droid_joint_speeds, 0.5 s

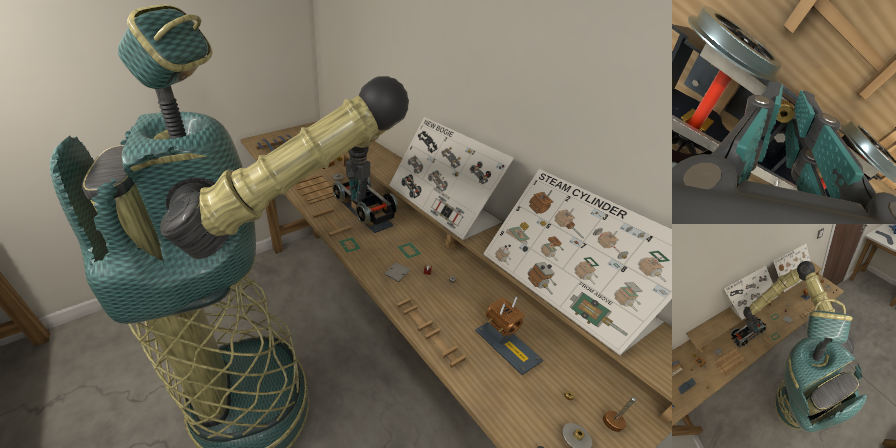R joints 119 3 56 105 -65 -55 49, 606 175 114, 0 -1 -100, -58 82 -1, 16. Torso joints 724. Base. Camera 226 -985 883, 19 78 -60, 96 -26 -4

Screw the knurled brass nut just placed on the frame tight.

[0.25, -0.19, -0.27, 0.00, 0.38, 0.30, 1.85, 1.00, 0.002, 0.000, 0.000, 0.000]
